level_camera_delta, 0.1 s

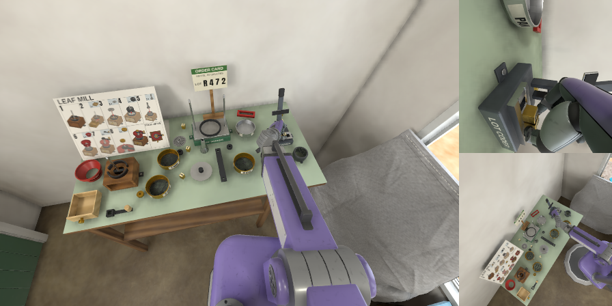R 275 790 633, 75 65 14, -16 -3 99, 0, tips 14 34 122, 15 64 122, 7 33 70, -8 28 65, -17 31 56. Base. Camera 842, 0 83 55, 100 0 0

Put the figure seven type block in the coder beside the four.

R500500500500500501500t500499500i500500500m500500500r500500499l501500502 B500500500
